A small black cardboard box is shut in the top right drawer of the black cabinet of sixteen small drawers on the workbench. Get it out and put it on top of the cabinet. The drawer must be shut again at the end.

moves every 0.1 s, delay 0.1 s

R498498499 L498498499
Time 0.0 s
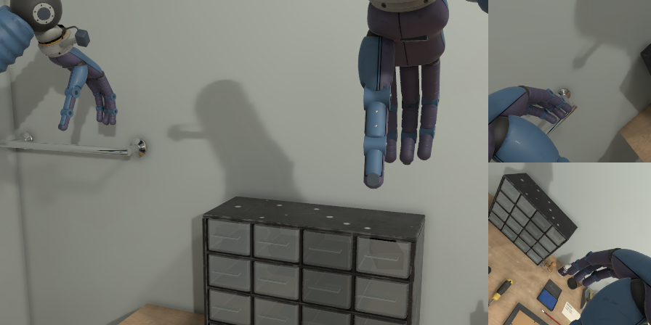C510 R535523370500600500540500592116t515473639i523611642m506611642r489611637e575537258 L423528516500600500460500408116t515527639i523389642m506389642r489389637e327554457

Ri499500500m500498500
Ri497500500m499475498r500488501
Ri495500500m499442479r499450491
Ri494500500m500434453r500428464
Ri495500500m501456450r502441437
Rm502484465r502474447
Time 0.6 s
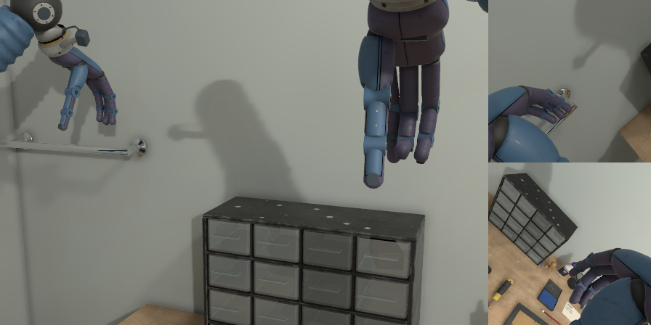C510 R535523370500600500540500592093t515473639i518611642m505551618r489557625e575537258 L423528516500600500460500408116t515527639i523389642m506389642r489389637e327554457

Rm501496485
Rm500499493r501500492
Rt500501500
R499500503501502500500t500504502i500496500r500500499
R500503507502504500500t500507503i500493500
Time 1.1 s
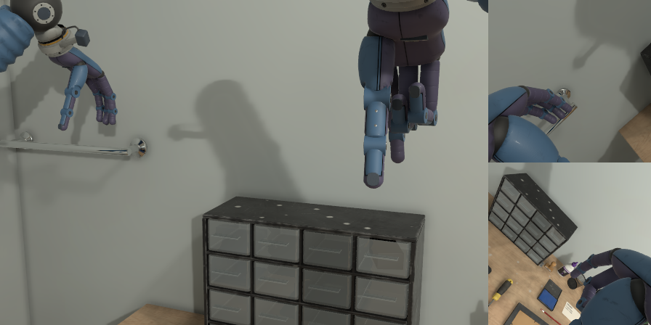C510 R535523370500600500540500592085t515473639i515611642m506534581r491531571e575537258 L423528516500600500460500408116t515527639i523389642m506389642r489389637e327554457

R502508514503508501500t500509502i500490500
R504513522504513501500t500510501i500490500
R505516528504516502500t500508502i500490500
R505517530505517502500t500510500i500490500
R505518531506517502500t500509500i500490500e500495515
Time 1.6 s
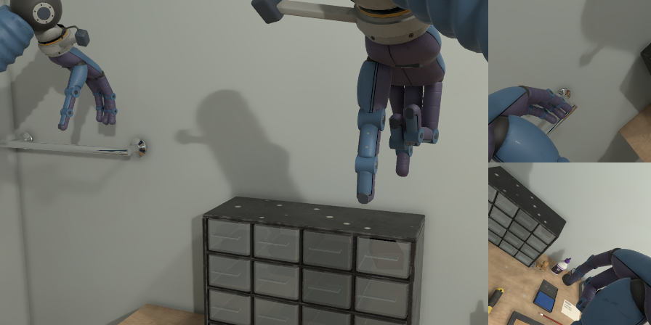C510 R537529380498600505556497583064t515486642i515596642m506534581r491531570e576537262 L423528516500600500460500408116t515527639i523389642m506389642r489389637e327554457

R505518530506517501500t500504499i500495500e500494516
R505517530506518501500t500499499i500495500e500493519
R506518530506518502500t500501497 L498498499
R506518530506518502500t500504499i500498500
R505519531506517502500t500504500
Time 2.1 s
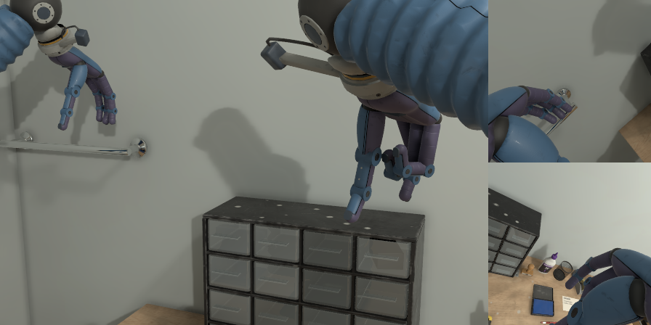C510 R541540398498599517580492559053t515492642i515585642m506534581r491531570e576533271 L423528516500600500460500408116t515527639i523389642m506389642r489389637e327554457

R505518531506517501500t500501500
R505518530506518501500t500505501i500493499m500500499r500500499e497492529
R505517531506518502500t500502500i500499500m501500500r500501500e496491530
R505517531506517502500i500502500r500500501
R505518530506517502500r500500501
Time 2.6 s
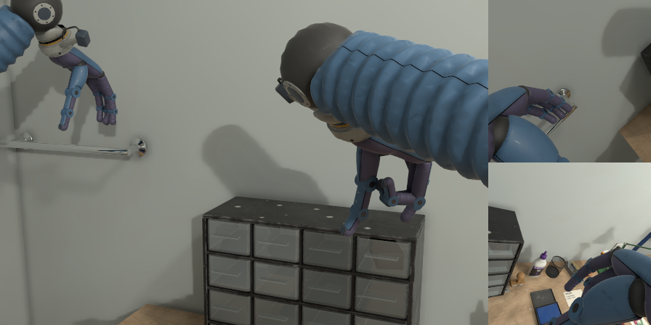C510 R545551416501596527595491529045t515498642i515581642m507534580r491531570e575530285 L423528516500600500460500408116t515527639i523389642m506389642r489389637e327554457

R505518530506518501500
R505518531506518501500m499500500e493496538
R504518531506518502500e492496538
R504517531506517502500e491499539
R505518531505517502500e491502540
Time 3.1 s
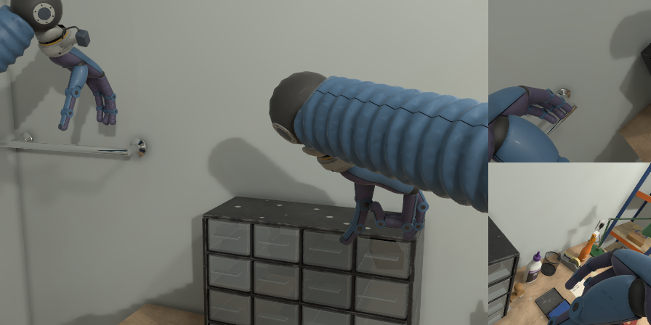C510 R549561433508593536600494495046t515498642i515585642m506534580r491531571e572528303 L423528516500600500460500408116t515527639i523389642m506389642r489389637e327554457

R505518530505517502500e490503540
R504516529506516501500e489503538
R503513523505514501500
R501508516503510501500
R500503508502505500500
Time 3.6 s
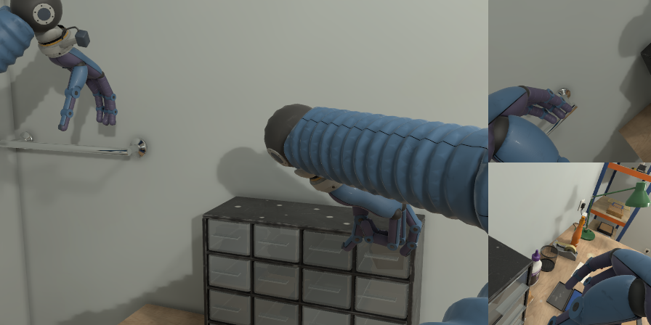C510 R553571450516590541594499465046t515499642i515585642m506534580r491531571e567529322 L423529516500600500460500408116t515527639i523389642m506389642r489389637e327554457

R500500502
hold
R499498499500500500500
Rt499500500
R500501503t499503500i500496500
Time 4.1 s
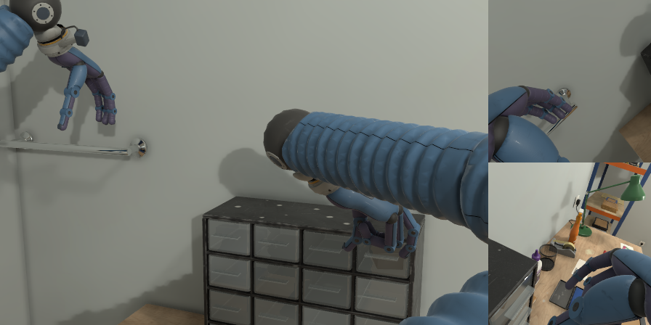C510 R553573452518589542592500461046t515499642i515585642m506534580r491531571e566530325 L423528516500600500460500408116t515527639i523389642m506389642r489389637e327554457

R503505508t500507502i500493500m500500499r500500499
R506510516t500501500i500499500m501500500
R510516524t500503501i500497500e493508523
R510515524t500498499i500501500e492506523
R507510519r500500501
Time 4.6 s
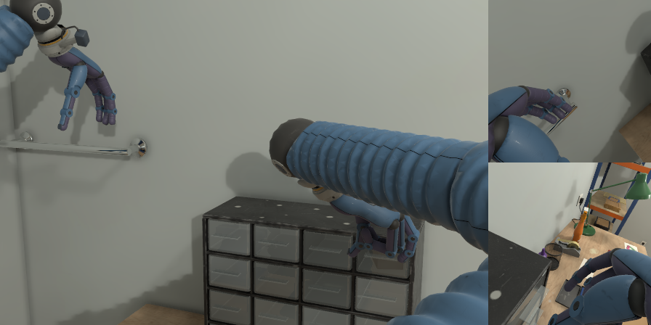C510 R556578459518589541592500461041t515502643i515581642m507535580r491531570e565532330 L423528516500600500460500408116t515527639i523389642m506389642r489389637e327554457

R503504510
R501500503
hold
hold
hold
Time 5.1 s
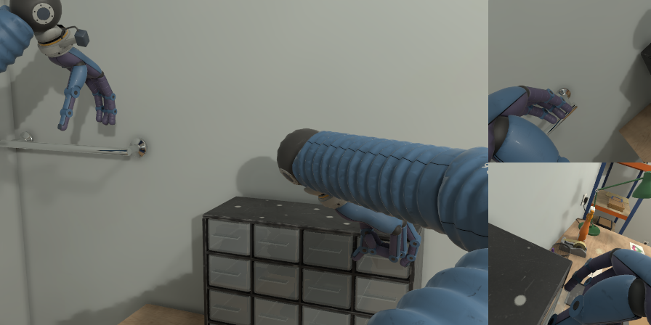C510 R558581465518589542592500461042t516501643i515581642m507535580r491531571e563533334 L423528516500600500460500408116t515527639i523389642m506389642r489389637e326554457

hold
R499498499
R499496498
hold
hold
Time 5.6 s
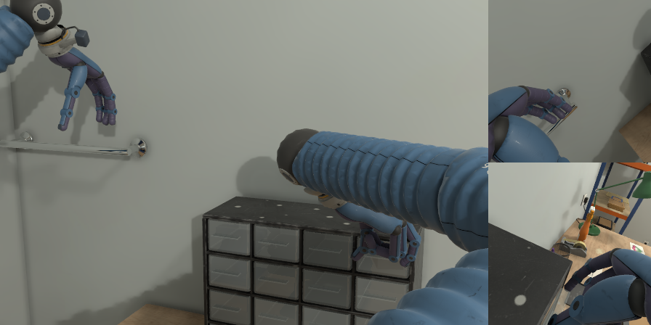C510 R558581465518589542592500461042t516501643i515581642m507535580r491531571e563533334 L423529516500600500460500408116t515527639i523389642m506389642r489389637e327554457

hold
Rt499500500
Rt499504500i500496500
Rt499507501i500493500
Rt499510501i500490500
Rt499502500i500499500m500499500r500500499
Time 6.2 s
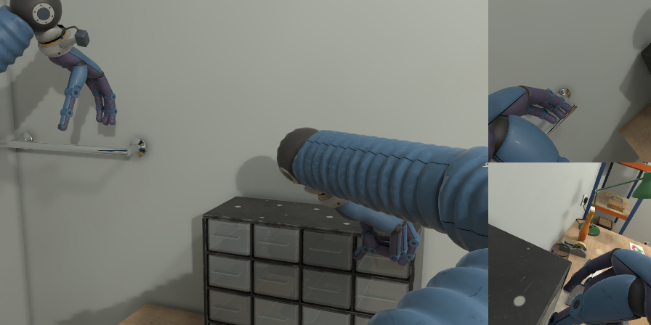C510 R558581465518589542592500461037t516504643i515577642m507535580r491531571e563533334 L423528516500600500460500408116t515527639i523389642m506389642r489389637e327554457

Rt500507501i501493498m500499498r500500498
Rt499510502i501490498m500499497r500501497
R497498495t499512502i501489498m500499496r500501497
R494498489t499513502i500489498m500500496r500501497
R491499481i501487498m500500496r500500497
R487499471500501500500t498513501i500485497e506500487
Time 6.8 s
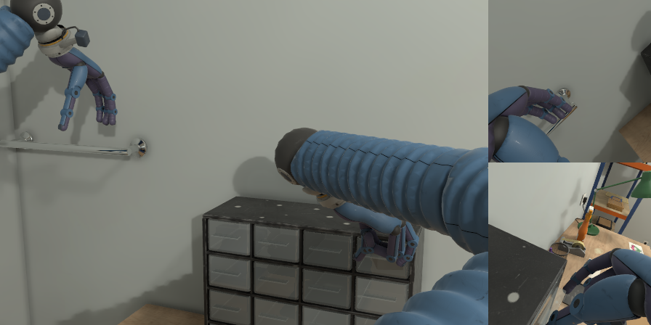C510 R557581462518589542592500461029t516510645i515572641m507535576r491533566e564533332 L423529516500600500460500408116t515527639i523389642m506389642r489389637e327554457

R485498466t500513500i501490498m500499497r500500498e507499483
R484497463t500513500i501491498e509501479
R487499471t499494499i499508503m500498505r500499506e506502486
R494498487t498490499m500497506
hold
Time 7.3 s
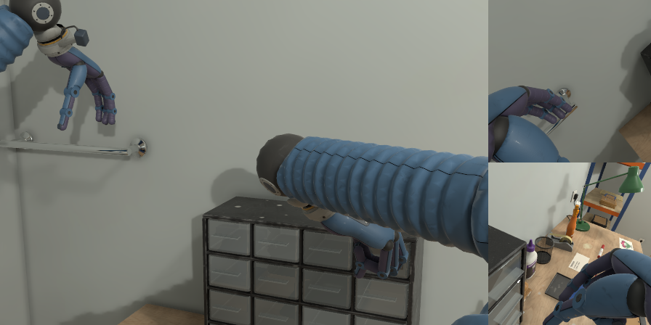C510 R550581446518589542592500460016t516518645i516563641m506536576r491532568e568533321 L423528516500600500460500408116t515527639i523389642m506389642r489389637e326554457

Rm500499504
Rm500500503
hold
R499498499t499499500i500502500
R501498504t499495499i500505500
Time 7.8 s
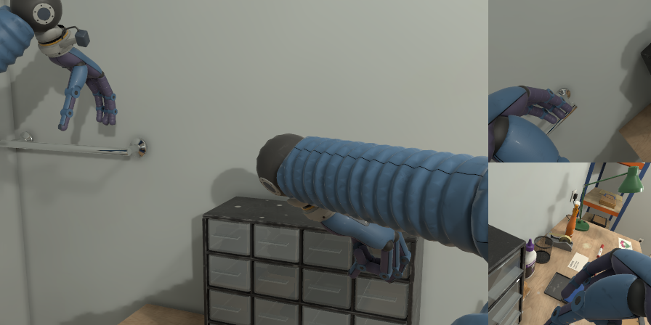C510 R550581446518589542592500460024t516513645i515569642m506535578r491531571e568533321 L423528516500600500460500408116t515527639i523389642m506389642r489389637e327554457

R504498511t499492499i500508500
R507498517t499490499i500510500
R507498519t499492499
R508498520i500504500e493500517
R508498520e492498517
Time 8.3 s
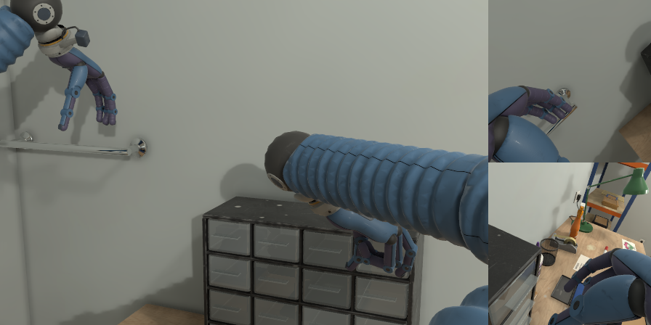C510 R554581454518589541592500460041t515502643i515580642m506534580r491531571e567533326 L423529516500600500460500408116t515527639i523389642m506389642r489389637e327554457

R507497518e493502517
R506498516e494504516
R505500513e494503515
R504499511
R503498506
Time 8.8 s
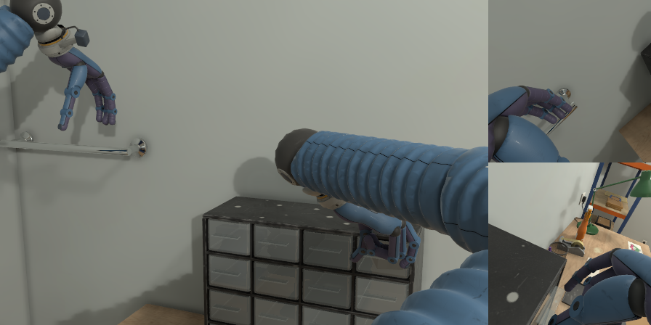C510 R558581463518589541592500460042t515501643i515581642m506534580r491531571e564533333 L423528516500600500460500408116t515527639i523389642m506389642r489389637e327554457

hold
R499498499
hold
Rt500501500i500499500
Rt500504500i500495500
Rt500508501i500492500
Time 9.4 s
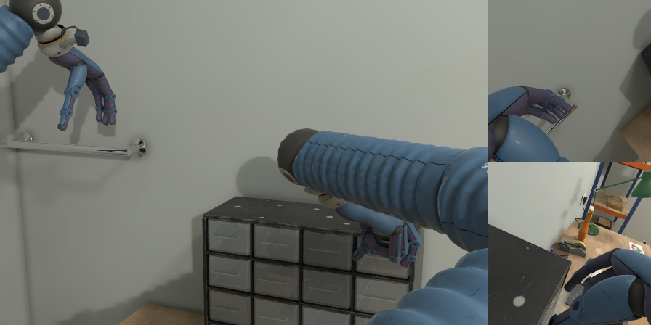C510 R559581465518589542592500460041t515501643i515580642m506534580r491531571e563533334 L423528516500600500460500408116t515527639i523389642m506389642r489389637e327554457

Rt499500500i500490500
Rt499503501i500497500
Rt500518503i502484496m501500498r500500498
Rt501535503i503472491m501500496r500500496
Rt501542501i503465487
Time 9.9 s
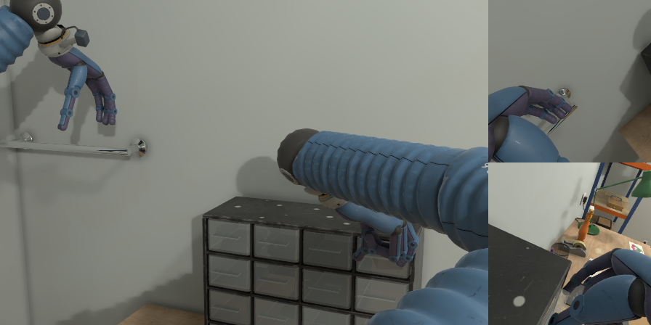C510 R559581465518589542592500460035t516505644i515574642m507535579r491531569e563533334 L423528516500600500460500408116t515527639i523389642m506389642r489389637e327554457

Rm500500496r500500496
Rt501540499i504464486m500500496r500501496
Rm500500496
Rt500539499m500500496r500501497
Rm500500496r500501497
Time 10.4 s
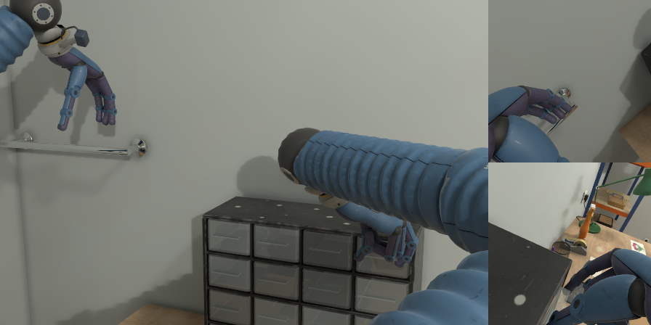C510 R558581465517589542592502460032t516507644i515574642m507535574r491532563e563533334 L423528516500600500460500408116t515527639i523389642m506389642r489389637e327554457

hold
R500497498m500500496r500501497
R499497496
R499498494t500538500m500501496r500502498
R498497493
